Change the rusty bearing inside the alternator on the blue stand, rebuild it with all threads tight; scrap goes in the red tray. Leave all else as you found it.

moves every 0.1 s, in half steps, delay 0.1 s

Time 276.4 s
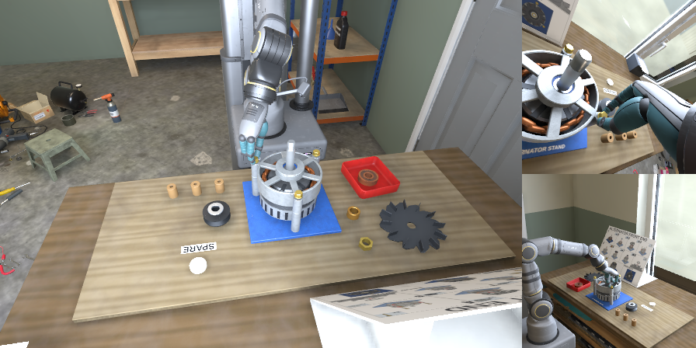C542 R493599380502600502443502418002t512529604i513550606m505538553e502534480

R500498500498658504500
R500498500499622506500
R500498500498574504500
hold
hold
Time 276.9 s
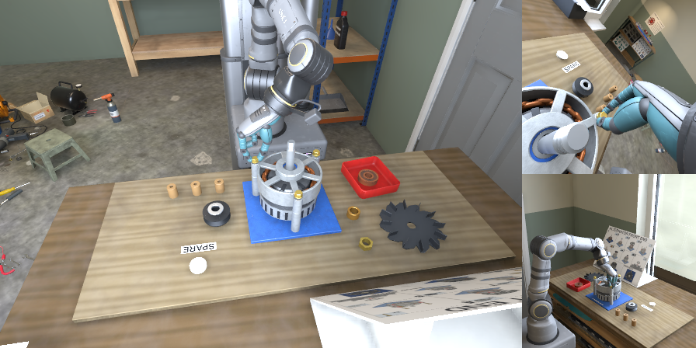C542 R493599380500600500401500488002t513529604i513549606m505538553e501535461

hold
hold
R499498498501492502500t501507498i502491497
R499498498500476500500t500501500i500498500
R499496498502434499500t500499500i500501500
R499492498502392499500t500499500i499501500
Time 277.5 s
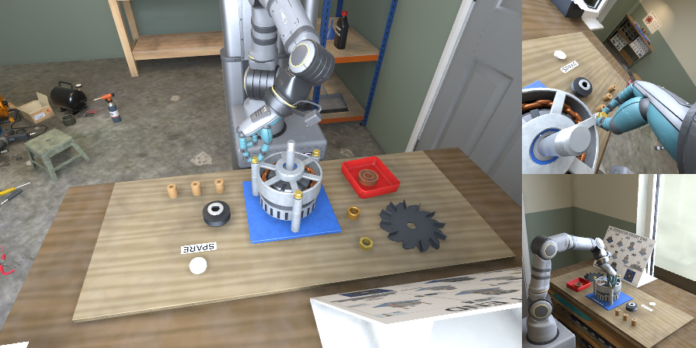C542 R493599380500600500401500486003t513528605i513550606m505538553e501535461

R499492498502360499500t500498499i500502499
R499492498499348498500t500498500i500502500
R500494497497352500500t500494500i500505499m500499502
R500496497496362498500t500496500i500505499m500499503
R498496497497368500500i500503499m500499506
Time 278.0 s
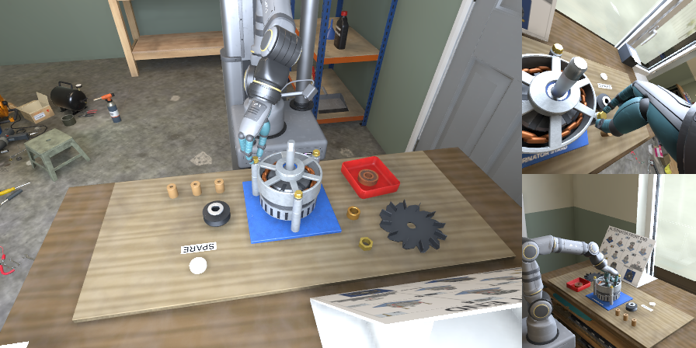C542 R494598380501600502447502415009t513525604i513554606m505538553e503534479

R498498497499370498500i500501500m500500504
R499498496499366498500
R500500497499358496500m500500502
R502498496499348496500m500500502
R502500496498342497500
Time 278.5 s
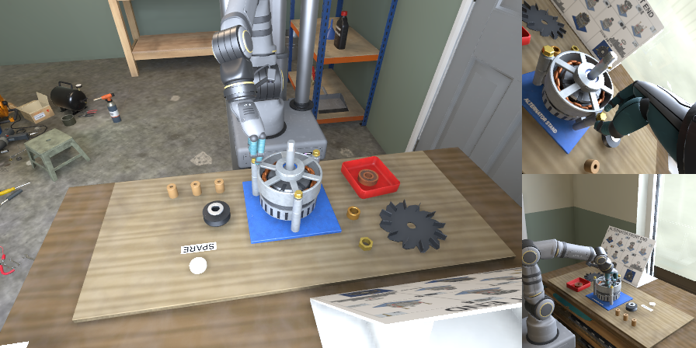C542 R494598380499600502536503407012t513522604i513557605m505537559e494534478

R502500496496340495500m500500502
R502504496498338494500m500500502
R500506497501350494500
R502506499502392496500
Rm500500501
